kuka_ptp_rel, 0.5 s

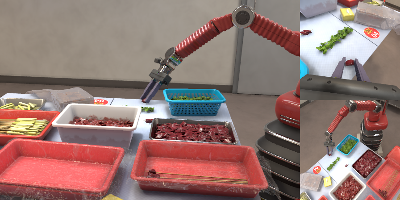R joints 59 59 71 -124 -37 -94, 550 -623 18, 64 -9 -77, -14 -99 0, 36. Camera 1655 701 613, -62 -72 -33, -76 65 2

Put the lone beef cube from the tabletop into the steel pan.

PTP_REL {A1 -0.03, A2 -0.08, A3 0.22, A4 0.11, A5 0.10, A6 -0.15}
GRIP(30.1)
